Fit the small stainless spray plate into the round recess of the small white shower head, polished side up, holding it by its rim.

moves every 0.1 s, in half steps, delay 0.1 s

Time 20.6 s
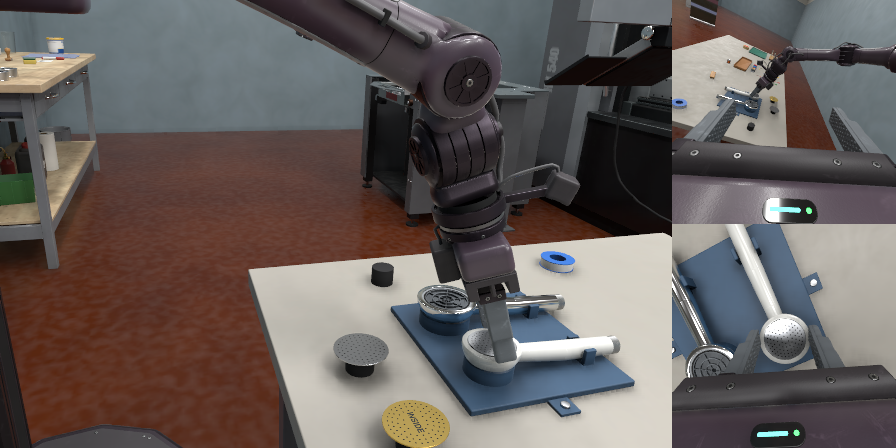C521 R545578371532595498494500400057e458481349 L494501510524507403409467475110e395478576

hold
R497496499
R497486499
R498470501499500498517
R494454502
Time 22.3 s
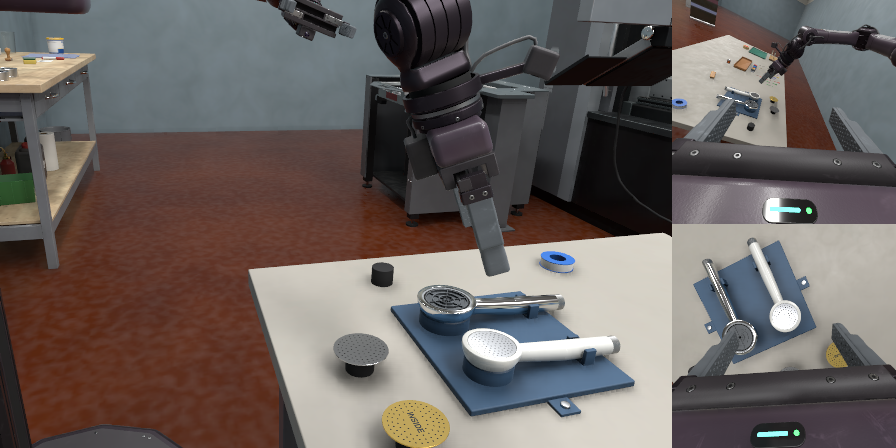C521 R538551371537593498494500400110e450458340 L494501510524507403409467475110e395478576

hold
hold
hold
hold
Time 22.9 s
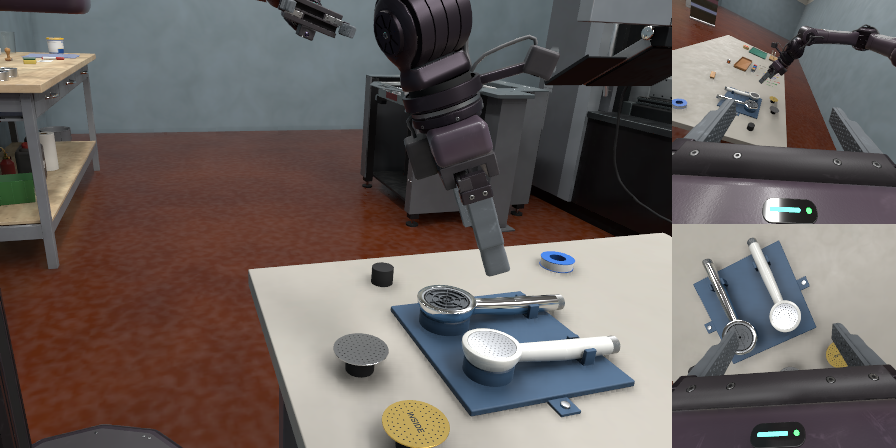C521 R538551371537593498494500400110e450458340 L494501510524507403409467475110e395478576

done
